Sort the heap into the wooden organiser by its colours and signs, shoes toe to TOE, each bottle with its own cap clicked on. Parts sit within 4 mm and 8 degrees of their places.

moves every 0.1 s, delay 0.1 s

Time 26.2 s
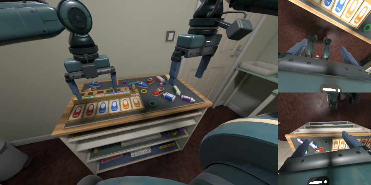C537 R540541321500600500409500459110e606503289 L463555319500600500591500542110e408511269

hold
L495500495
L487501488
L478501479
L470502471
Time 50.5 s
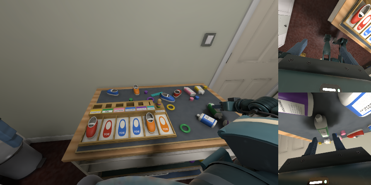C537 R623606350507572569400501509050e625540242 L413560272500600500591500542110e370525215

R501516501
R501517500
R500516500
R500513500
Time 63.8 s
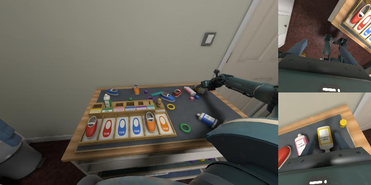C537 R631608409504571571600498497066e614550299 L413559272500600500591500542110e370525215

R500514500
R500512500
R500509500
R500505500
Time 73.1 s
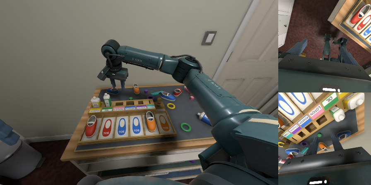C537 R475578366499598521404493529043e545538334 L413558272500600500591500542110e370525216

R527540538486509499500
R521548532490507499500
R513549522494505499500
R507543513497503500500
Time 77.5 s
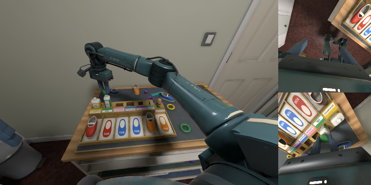C537 R454581360501600500410501543026e521539329 L413560272500600500591500542110e370525215

hold
R500504500
R500507500
R501507500
R501506500
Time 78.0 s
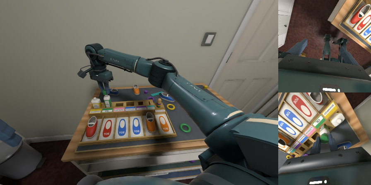C537 R454583360501600500410501543026e521540330 L413560272500600500591500542110e370525215

R500505500
R499505500
R500505500
R500506500
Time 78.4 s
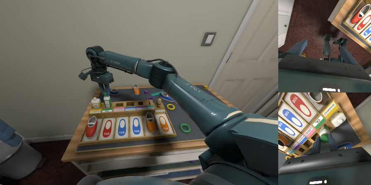C537 R454585360501600500410501543026e521541330 L413560272500600500591500542110e370525215

R500506500
R500505500
hold
hold
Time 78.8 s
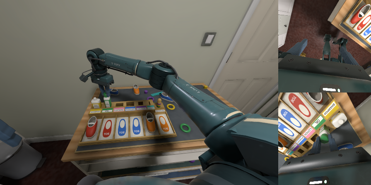C537 R454587360501600500410501543026e522542330 L413560272500600500591500542110e370525215

R500506500
R501510501
R501514501
R501519501
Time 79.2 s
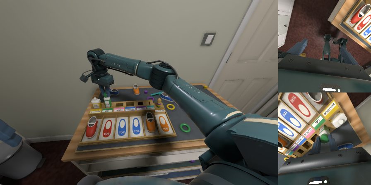C537 R454587360500600501410500543026e522542330 L413560273500600500591500542110e370525216

R501521501
R501524501
R501523501
R501520501
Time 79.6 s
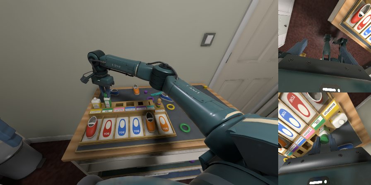C536 R454589361500600501410500543026e522543331 L413560273500600500591500542110e370525216

R501512501
R501504501
R501497501
R501491500
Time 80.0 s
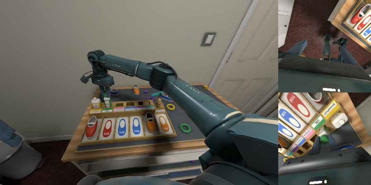C537 R454589360500600500410500543026e522543330 L413560272500600500591500542110e370525215

R501489500
R500493500
hold
hold
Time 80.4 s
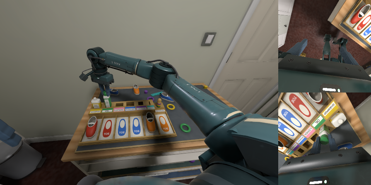C537 R454586360500600500410500543026e522541330 L413559272500600500591500542110e370525215

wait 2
R500505500
R500510499500499500512
R500509499
hold
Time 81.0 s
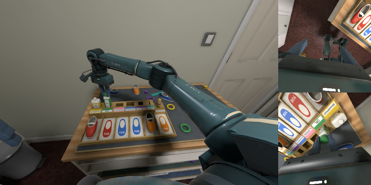C537 R454588360500600500410500543028e522542330 L413560272500600500591500542110e370525215

hold
hold
hold
R501485500
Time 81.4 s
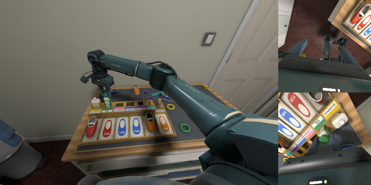C537 R454589360500600500409500542038e522543330 L413560272500600500591500542110e370525215

R506471502
R524468508500502500500
R543475516500503500522
R556482521500504500500
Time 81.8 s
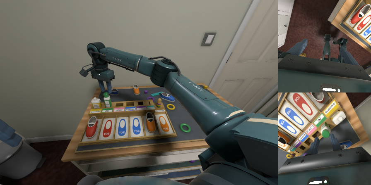C537 R458580361500600500410500543038e525538331 L413560272501600500591499542110e370525216

R559489521500504500500
R560493521500504500500e549496506
R560496521499504499500e548494501
R561497521499504499500
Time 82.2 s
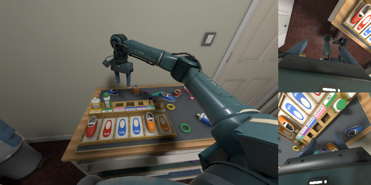C537 R482574369500600500413500548060e546537334 L413560272501600500591500542110e370525215

R560498521500504500500
R560500522500504500500
R560501522500504499500
R560502522500504499500
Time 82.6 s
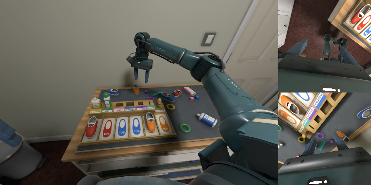C537 R509573378500600500416500554060e565536333 L413560272500600500591500542110e370525215

R561503522500504500500
R560505521500504500500
R560507521500504500500
R559510521500503499500
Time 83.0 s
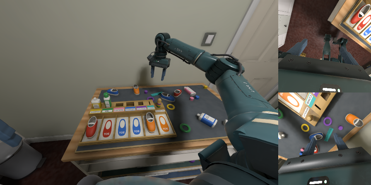C537 R535574387500600499419501559060e578538329 L413560272500600500591500542110e370525215

R559513522500504499500
R557518521500504500500
R555524520501503500500
R550533518501503500500
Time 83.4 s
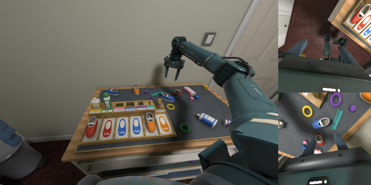C537 R560580395501600498422501563060e584540326 L413560272500600500591500542110e370525215

R542540515500503499500
R529543511500502499500
R517540507
R508528504501501500500
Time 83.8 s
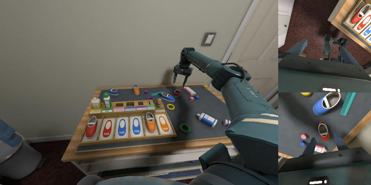C537 R579596400501600498425502566060e584545327 L413560272500600500591500542110e370525215

R503516502
R501507501
hold
R499500500
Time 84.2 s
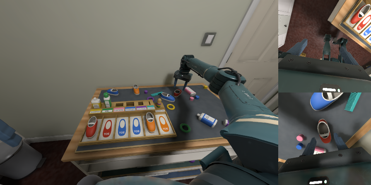C537 R581604401501600499425502566060e583548327 L413560272500600500591500542110e370525215

hold
hold
R500507499
R500514499
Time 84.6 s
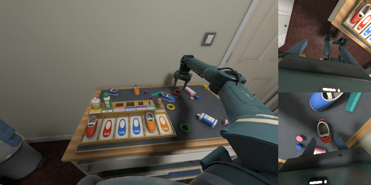C537 R581604401501600499425502566060e583548327 L413560272500600500591500542110e370525215

R500518499
R500518499
R500515500
R500512500
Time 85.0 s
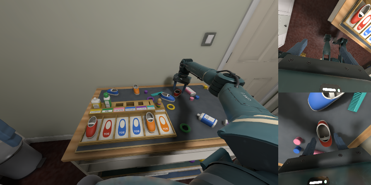C537 R581611401501600499425502566060e584551326 L413560272500600500591500542110e370525215

hold
R500502500
R500500500
R500500500500500500493
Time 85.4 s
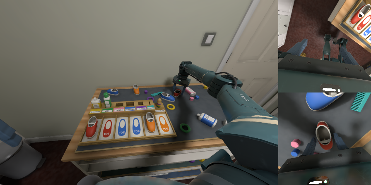C537 R581614401501600499425502566060e583553327 L413560272500600500591500542110e370525215

hold
hold
R500500500500500500493
hold
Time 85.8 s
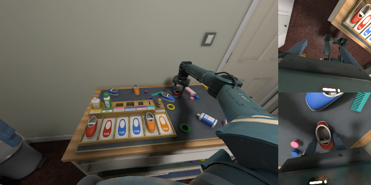C537 R581614401501600499425502566048e583553327 L413560272500600500591500542110e370525215

R500500500500500500493
hold
R500500500500500500493
hold
R500500500500499500493
hold
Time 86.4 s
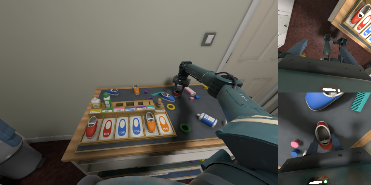C537 R581614401501600499425501566043e583553327 L413560272500600500591500542110e370525215

R500500500500500500500
hold
R500493500
R500481500
R498466499500501500500
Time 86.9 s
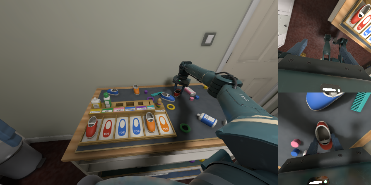C537 R581613401501600499425502566043e583552327 L413560272500600500591500542110e370525215

R496452497500502500500
R491443494500505500500
R484441489500509500500
R475445483499514500500
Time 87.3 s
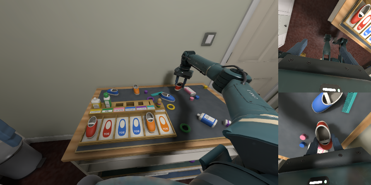C537 R579595400501600499427501569043e586545326 L413560272500600500591500542110e370525215

R468451478499519500500
R460458474500522500500e507485494
R455466470500525500500
R451473467499528500500
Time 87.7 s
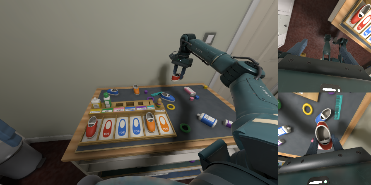C537 R565573392501600500447500585043e589538323 L413560272500600500591500542110e370525215

R449480467499529501500
R447485466499529501500e493488502
R446489465499530501500e491482502
R444492464500531500500e488484503
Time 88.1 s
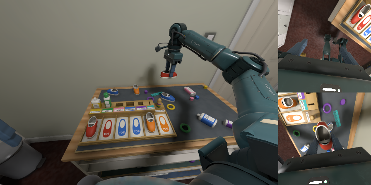C537 R541563377501600500492500600043e587532324 L413559272500600500591500542110e370525215

R444495464500531500500e482489507
R444498464499531501500e477492509
R444500464499531501500e474492509
R445503464500530501500
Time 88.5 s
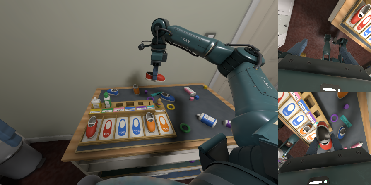C537 R520561364501600501531499595043e581528326 L413560272500600500591500542110e370525215

R445505465500531501500
R446509465500531500500
R447512465499531500500
R448517466500530501500
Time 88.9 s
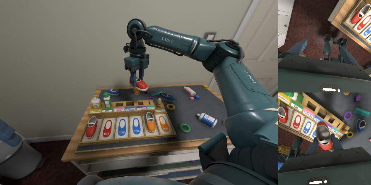C537 R497563349501600501569498572043e567525330 L413559272500600500591500542110e370525216

R449522467500529501500
R452529469500527500500
R456536472500525500500
R463544476500522501500e465511500
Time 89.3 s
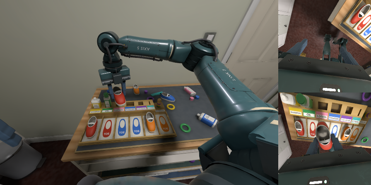C537 R475572336501600501592498538043e548525332 L413559272500600500591500542110e370525216

R470551481500518501500
R479553486500513501500
R486549491500508500500
R492539495500505500500
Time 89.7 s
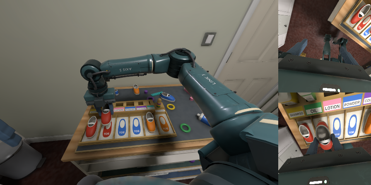C537 R461593327501600502599499512043e535532333 L413559272500600500591500542110e370525216

R496526498
R499514499
hold
hold
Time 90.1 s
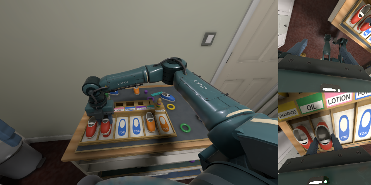C537 R459605326501600502600498508043e532538333 L413559272500600500591500542110e370525215

hold
hold
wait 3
R500503501501500501500
R500507502
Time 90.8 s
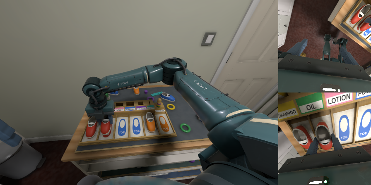C537 R459605326501600502600499508043e532538333 L413559272500600500591500542110e370525215

R500510501501500501500
R500510500
R501508500
R500505500
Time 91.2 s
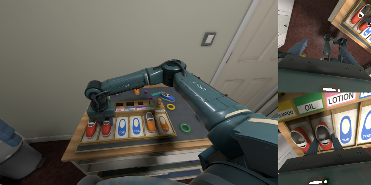C537 R459610326500600503600500508043e532540333 L413559272500600500591500542110e370525215

R500502500
hold
hold
R500500500500500500513
hold
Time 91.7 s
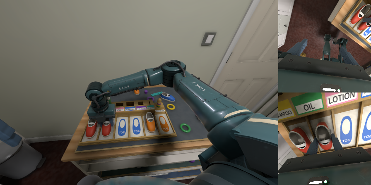C537 R459610326500600503600500508043e532541333 L413559272500600500591500542110e370525215

hold
hold
hold
hold
R501485501
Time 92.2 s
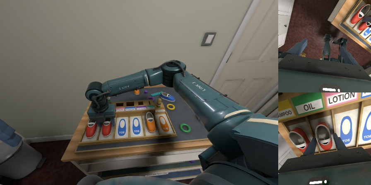C537 R459610326500600503600500508056e532541333 L413559272500600500591500542110e370525215

R505470503500499500500
R521467514500494500500
R539475525500488500504
R550483533500485499500
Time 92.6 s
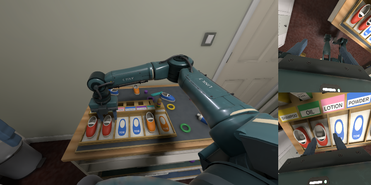C537 R468599332500600503599500517059e543535334 L413559272501600500591500542110e370525216

R552488535500484499500
R554492536500484499500
R555494536499483500500e551499493
R555496536499483499500
